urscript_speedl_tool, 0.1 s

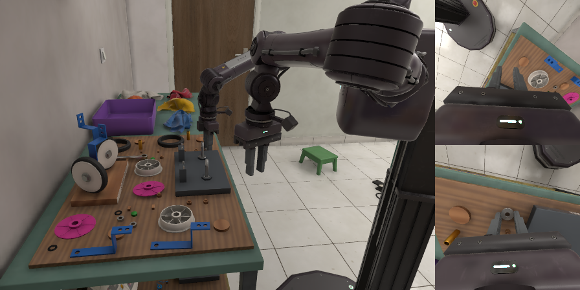R -29 502 1133, 0 100 0, 40 0 -92, 27. L 102 347 654, 0 100 0, -83 0 -56, 24. Base. Camera 531, 1 40 92, 100 -2 0

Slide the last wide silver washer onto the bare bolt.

speedl(in_tool([-0.022, 0.046, -0.177, 0.00, 0.01, -0.05]), a=5) # right
rq_move(201) # right
speedl(in_tool([0.000, 0.000, 0.000, 0.00, 0.00, 0.00]), a=5) # left
rq_move(198) # left
set_base([0.000, 0.000, 0.00])
